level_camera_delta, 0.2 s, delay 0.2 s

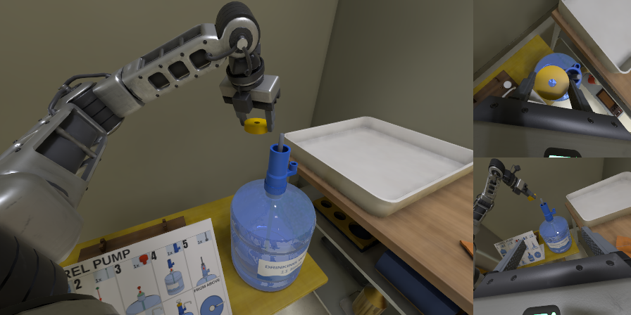R 338 113 20, -35 33 87, 94 10 34, 110. L 49 173 434, 23 88 41, 87 0 -50, 62. Base. Head 34 32. Camera 1266, 0 53 85, 100 0 0

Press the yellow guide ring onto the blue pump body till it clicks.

R500500500 L562498493500515500496 B500500500 E499500
